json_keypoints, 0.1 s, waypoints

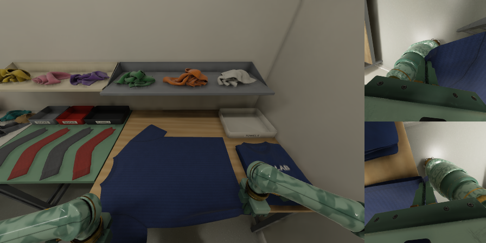R 278 -255 60, -18 0 -98, -98 0 18, 4. L 155 251 74, -28 0 -96, 96 0 -28, 4. Base. Head 0 40. Camera 133 0 640, 77 0 -64, 0 -100 0
{"right": {"points": [299.4, -255.0, 178.1, 290.4, -255.2, 57.9, 266.3, -255.2, 62.2]}, "left": {"points": [188.6, 251.3, 189.6, 166.8, 250.9, 71.0, 143.7, 250.8, 77.7]}, "base": [0.0, 0.0, 0.000], "head": [-0.001, 0.699]}

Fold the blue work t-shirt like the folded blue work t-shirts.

{"right": {"points": [311.0, -255.0, 181.4, 296.1, -255.2, 61.9, 276.6, -255.2, 66.1]}, "left": {"points": [207.4, 251.4, 219.9, 184.9, 250.9, 101.6, 165.7, 250.7, 107.0]}, "base": [-0.2, -0.4, 0.000], "head": [-0.004, 0.700]}
